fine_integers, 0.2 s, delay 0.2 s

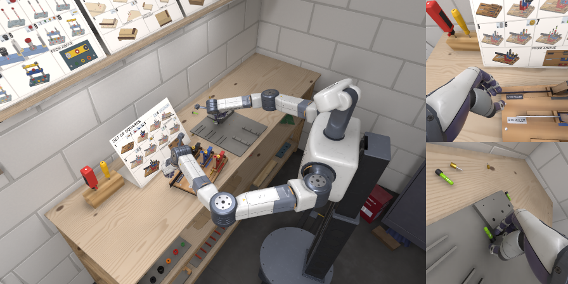R 676 -380 28, -8 -1 -100, 8 -100 0, 12, tips 15 28 124, 15 66 125, 6 43 74, -10 40 66, -21 39 60. L 691 153 147, -13 -40 -91, -94 -25 24, 18, tips 15 -31 124, 21 -64 125, 4 -63 125, -12 -64 122, -27 -66 110. Base. Camera 172 970 1253, 26 -67 -70, -93 -36 -1
67633,-37985,2825,31292,1258,-1258,1156,1472,2812,12414,1521,6589,12531,625,4347,7406,-982,4008,6602,-2134,3915,5979,69116,15266,14658,21976,-16104,1858,1794,1480,-3058,12419,2081,-6359,12536,360,-6344,12507,-1217,-6359,12188,-2722,-6584,10973,0,0,0

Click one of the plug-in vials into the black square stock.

67509,-37999,2093,31292,1258,-1258,1150,1451,2826,12431,1495,6622,12496,575,4352,7329,-970,4008,6552,-2113,3916,5989,69017,15294,14752,21972,-16109,1875,1832,1479,-3064,12419,2084,-6438,12515,358,-6348,12510,-1215,-6356,12190,-2717,-6597,10975,-4,-14,1
